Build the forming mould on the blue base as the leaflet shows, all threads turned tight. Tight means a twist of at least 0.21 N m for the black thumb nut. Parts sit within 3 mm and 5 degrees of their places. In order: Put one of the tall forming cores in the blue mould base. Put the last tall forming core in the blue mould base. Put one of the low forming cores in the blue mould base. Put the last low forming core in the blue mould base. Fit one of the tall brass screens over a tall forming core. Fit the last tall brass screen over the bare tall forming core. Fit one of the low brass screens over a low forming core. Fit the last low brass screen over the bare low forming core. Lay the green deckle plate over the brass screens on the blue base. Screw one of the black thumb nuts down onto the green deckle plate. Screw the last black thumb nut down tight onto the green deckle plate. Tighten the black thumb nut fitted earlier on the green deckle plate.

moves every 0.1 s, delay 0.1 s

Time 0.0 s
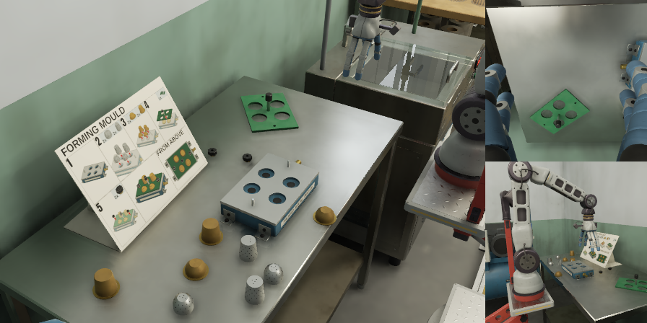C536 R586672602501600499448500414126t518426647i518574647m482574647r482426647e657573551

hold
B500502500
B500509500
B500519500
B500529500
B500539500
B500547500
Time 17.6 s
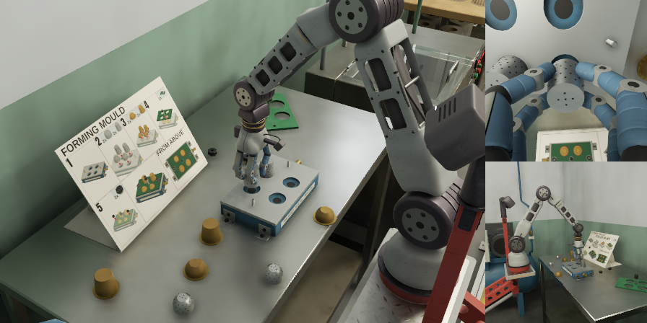C536 R507720532500600500449500414020t519482646i518518646m482518645r482481646e556588490

hold
hold
R500500500
R500501500
R500504500
R500507500
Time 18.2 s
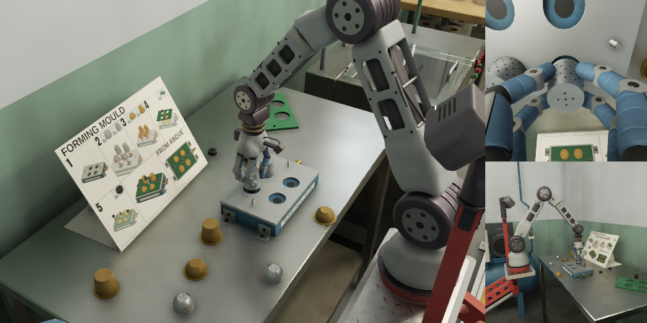C536 R507721532500600500449500414020t519482646i518518646m482518645r482481646e555589490

R500508500
R500507500
R500507500
R500506500
R500504500
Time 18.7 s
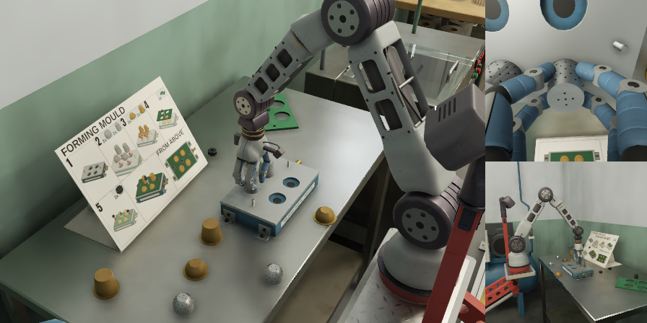C536 R507725532500600500449500414020t519482646i518518646m482518645r482481646e554590492

hold
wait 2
Rt500504499i500493498m500494498r500507498
Rt500501500i500499500m500499500r500501500
Rt500499500i500501500m500501500r500499500
hold
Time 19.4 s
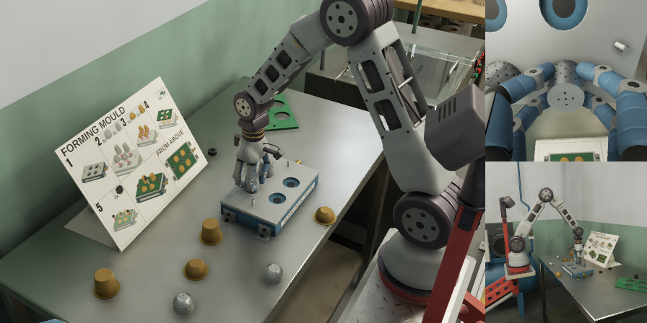C536 R507726532500600500449500414022t519481646i518519646m482519646r482481646e553590492

Rt500499500i500501500m500501500r500499500
Rt500499500r500499500
Rt500497500i500502500m500502500r500498500
Rr500497500
Ri500502499
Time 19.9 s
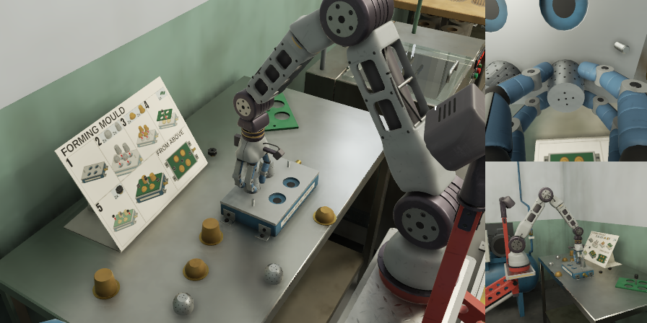C536 R507726532500600500449500414028t519478646i518522646m482522646r482477646e553590492

Ri500501500r500499500
R500496500t499497500i500504500m500504500r500497500
R500487500t499493501i500508501m500508501r500493501
R500475498t499490501i500511501m500511501r500490501
R501464495t500491500m500509500r500491500
R503467483t500494500i500506500m500506500
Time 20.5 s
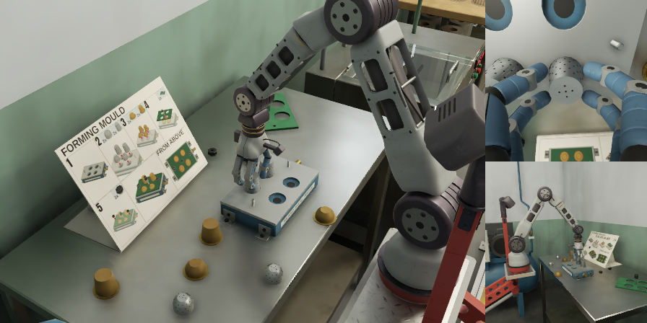C536 R507719531500600500449500414044t518470647i518530647m482530647r482470647e558587488

R506481465
R508497449
R509504444
R509507444
R509507444
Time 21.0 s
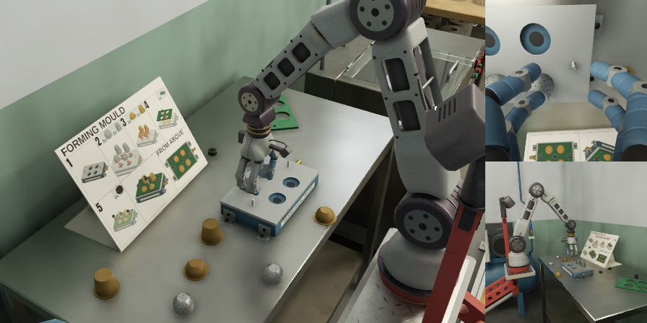C536 R511713511500600500449500414052t518466647i518534646m482534647r482466646e565580474

R509507444
R509507444
R509507444
R510507444
R509507446
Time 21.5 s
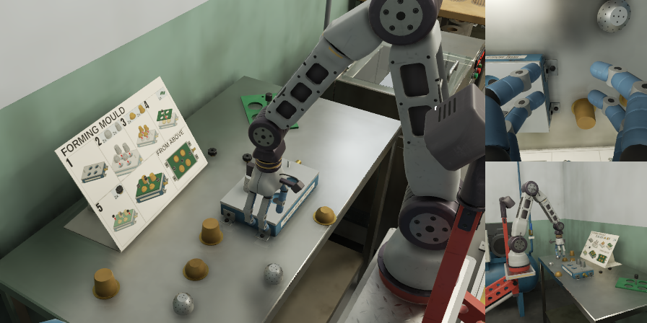C536 R516717483500600501448501414053t518466647i518534646m482534647r482466646e569577463

R508508451
R506510462
R503513477
R501512490
R500507497
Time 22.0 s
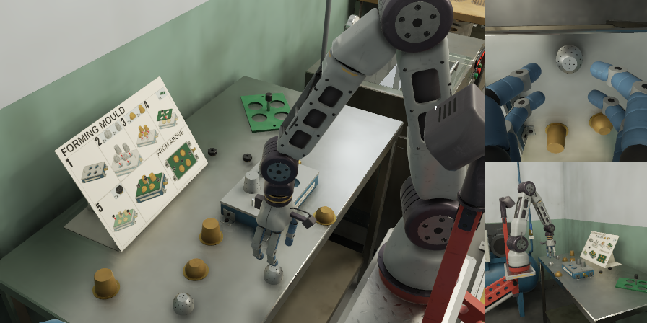C536 R520722464500600501449501414053t518466647i518534646m482534647r482466646e567577458

hold
hold
hold
R500506500
R500513500t500502500i500498500m500498500r500501500
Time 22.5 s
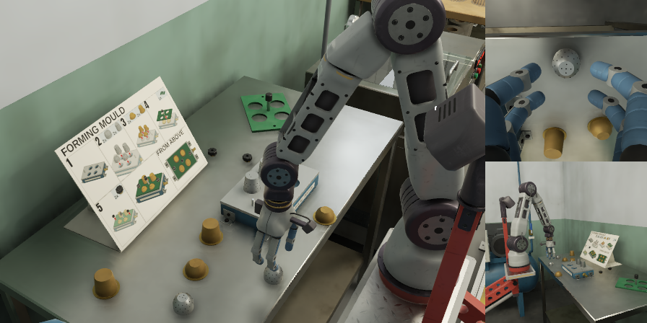C536 R520723464500600500448500414053t518466647i518534646m482534647r482466646e565578458

R501522500t500501500
R501526499t500505499i500493499m500493499r500507499
R500527500t500501500i500499500m500499500r500501500
R499523500t500504500i500497500m500497500r500503500
R500517500t500506501i500495501m500495501r500505501
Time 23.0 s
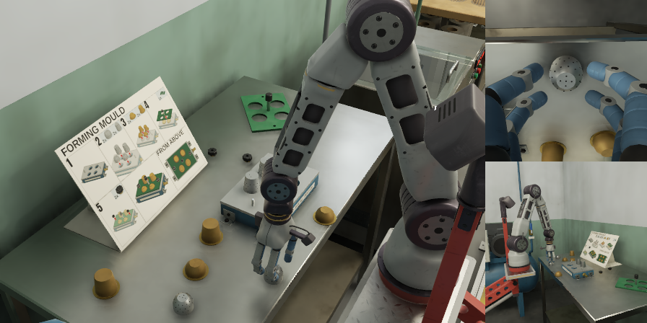C536 R520734464500600500449501414046t518469646i518530646m482530646r482469646e552583459

R500512500t500510500i500491500m500491500r500509500
R500507500t500511500i500489500m500489500r500511500
Rt500502499i500498499m500497499r500502499
Rt500505498i500493498m500493498r500507498
Rt500508497i500487496m500487496r500513496
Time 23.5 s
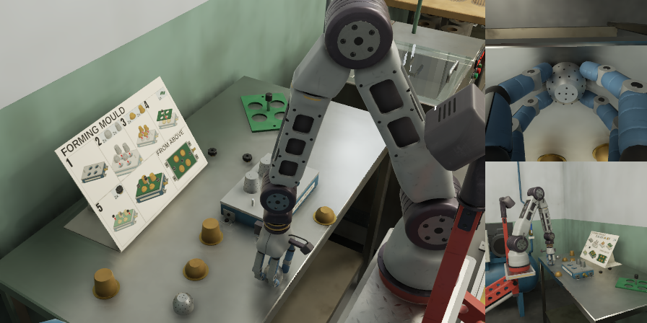C536 R520739464500600500449500414030t518478647i518523647m482523647r482476646e548585460

Rt500511497i500483495m500484495r500517495
Rt500510497i500485495
hold
R500495500
R500486500
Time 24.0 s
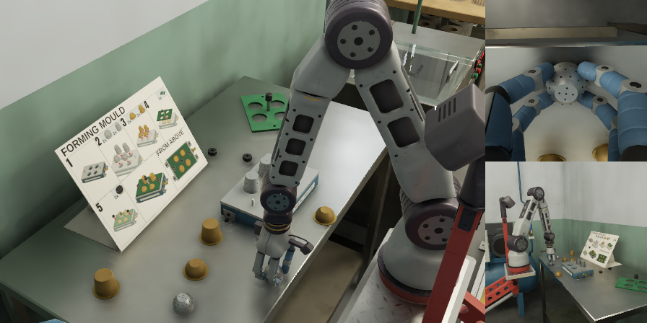C536 R520739464500600500449500414024t519480646i518520646m482520646r482479646e548585460

R501475505
R503466514
R506465528
R509472542
R512483553
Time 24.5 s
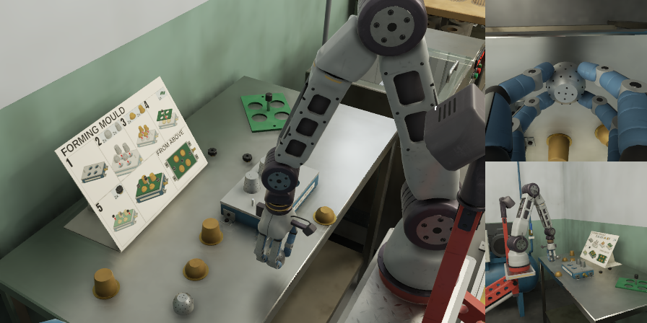C536 R521725471500600500449500414024t519480646i518520646m482520646r482479646e566578462

R513492557
R513496558
R512498559
R513499559
R513499559
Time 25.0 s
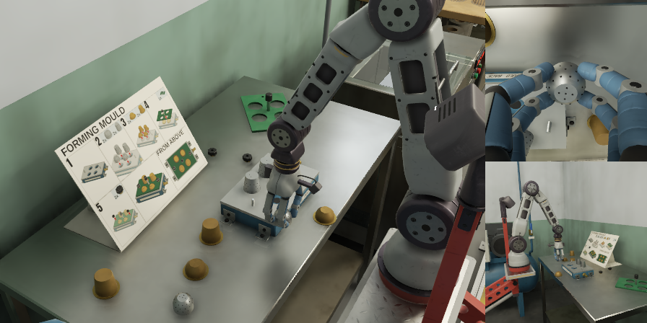C536 R526721496500600499448499414024t519480646i518520646m482520646r482479646e569578471

R513499558
R513499559
R512501556
R511502552
R508506541
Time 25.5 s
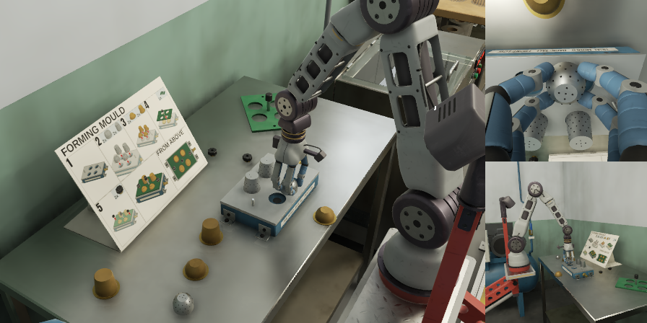C536 R532721526500600499448499414024t519480646i518520646m482520646r482479646e570581485

R506509527
R503509514
hold
hold
hold
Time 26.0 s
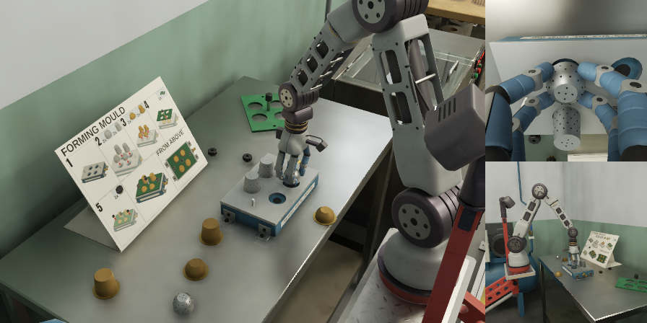C536 R534724538500600500449500414024t519480646i518520646m482520646r482479646e568585493

hold
R500504500
R499507500
R499509500
R500507500
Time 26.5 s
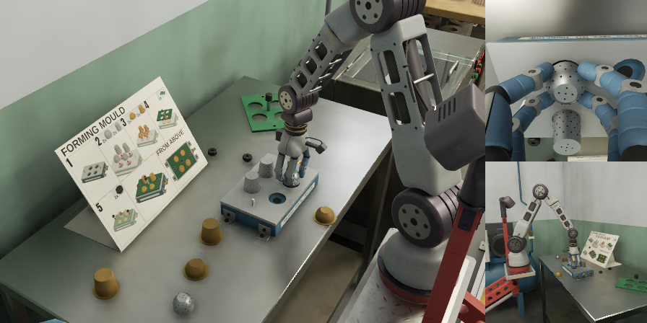C536 R534726538500600500449500414024t519480646i518520646m482520646r482479646e567586495

R500506500
R500505500
R500504500
Ri501487496m501487495r501514495
Ri501487496m501487495r501514495
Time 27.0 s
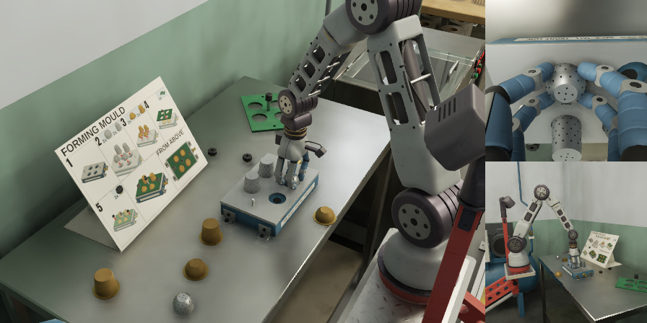C536 R534728538500600500449500414024t519480646i518520646m482520646r482479646e566587496

Ri501487496m501487495r501514495
Ri501487495m501487495r501514495
Rt499504499i501493498m501493498r501507498
Rt499500500i500499500m500500501r500500501
Rt500499500i500501500m500501500r500499500
hold
Rt500499500i500501500m500501500r500499500
Rt500499500i500501500m500501500r500499500
Rt500497500i500503500m500503500r500497500
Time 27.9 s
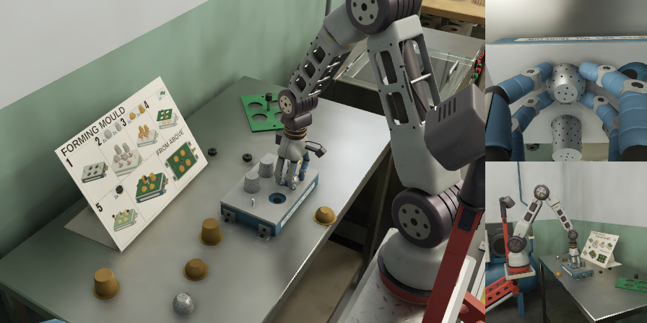C536 R534728538500600500449500414028t519478646i518522646m482522646r482477646e566587496

Rt500497500
Rt500497500i500503500
Rr500500499
R500496500t500496500i500505500m500505500r500498500
R500488500t500492500i500510500m500510500r500494500
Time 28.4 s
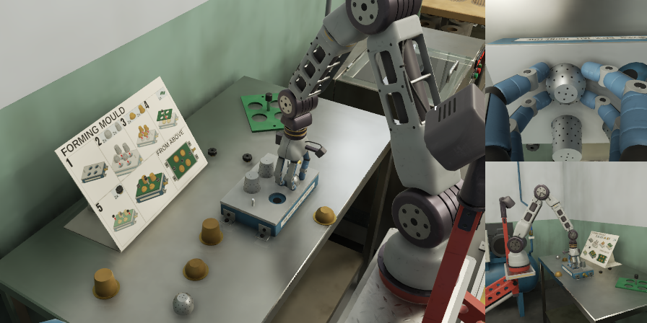C536 R534728538500600500449500414035t519474646i518526646m482524646r482474646e566587496

R496479495t500491500i500510500m500511500r500491501
R490473486i500506501m500507501
R481475474
R474483463m500501500
R470492457t499500501
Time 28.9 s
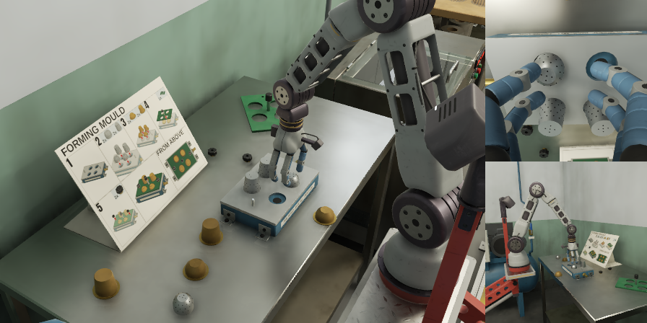C536 R528717529500600500449500414053t519466646i518534647m482534647r482466646e569582485

R469499454
R468502455
R467504455
R468503455
R468504454
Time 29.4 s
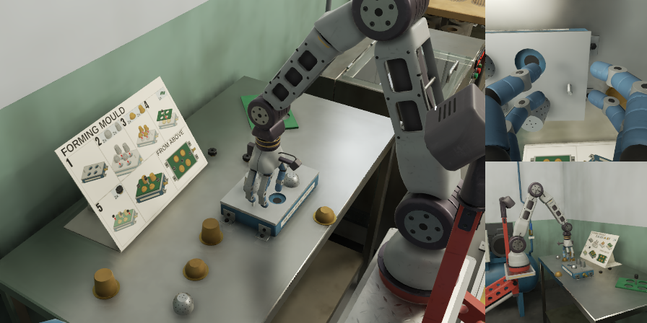C536 R512718506500600501448501414052t518466647i518534647m482534646r482466646e563581475

R468503454
R468504454
R468503455
R468503455
R468503455
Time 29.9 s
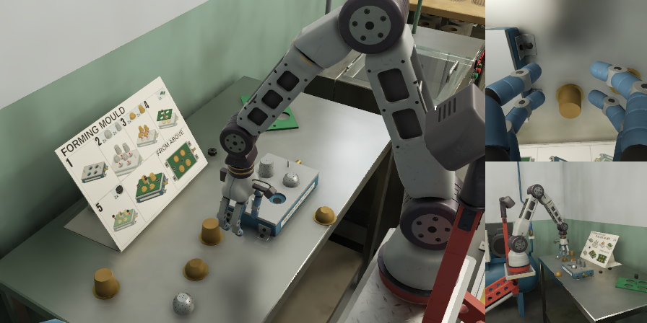C536 R497720483501600501448501414052t518466647i518534647m482534646r482466646e554583466

R467503454
R468504455
R468504455
R468504455
R468503454
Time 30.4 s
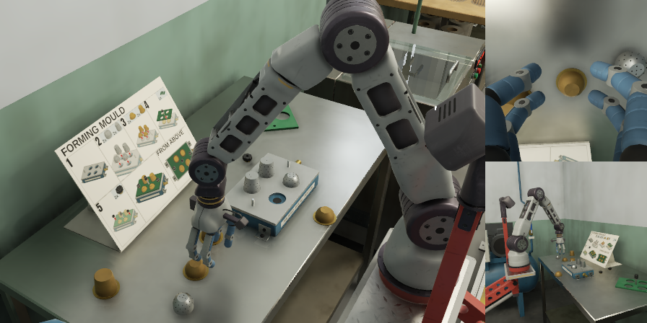C536 R481721459501600501448501414052t518466647i518534647m482534646r482466646e544588456

R470503457
R473503461
R478502468
R484501476499500501500
R490501486
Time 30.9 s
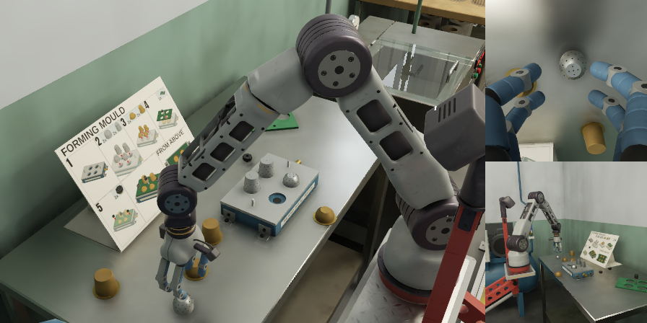C536 R469723441500600501449501414052t518466647i518534647m482534646r482466646e536593448

hold
R499500499
hold
hold
R500506502
R501513504t500502500i500498500m500499500r500502500
